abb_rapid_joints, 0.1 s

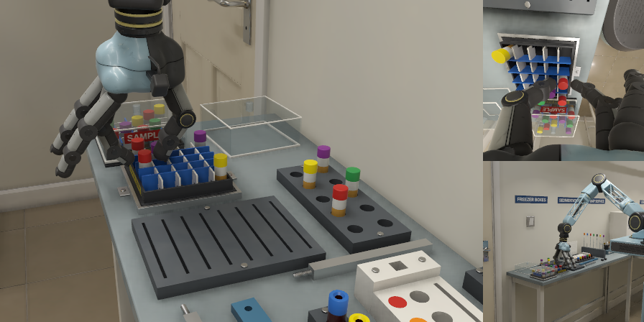R joints 22 53 46 119 -62 32 -110, 598 186 65, 1 13 -99, -100 4 0, 27, tips 0 -26 176, 30 112 166, 0 24 178, -30 114 166. Torso joints 591. Camera 439 -536 370, 36 84 -41, 92 -39 1
MoveAbsJ [21.7,53.1,46.2,119.2,-62.2,31.8,-110.1], vmax, fine, tool0;
g_MoveTo 26.6;
Set_thumb [0.0,-26.0,175.9];
Set_index [30.3,112.3,166.4];
Set_middle [0.0,23.9,178.0];
Set_ring [-30.3,114.4,165.6];
Set_torso [590.7];

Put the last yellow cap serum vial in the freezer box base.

MoveAbsJ [21.9,52.9,46.5,119.3,-61.9,32.0,-110.4], vmax, fine, tool0;
g_MoveTo 27.7;
Set_thumb [0.0,-26.2,175.8];
Set_index [30.3,123.3,158.4];
Set_middle [0.0,24.0,177.9];
Set_ring [-30.3,123.4,157.6];
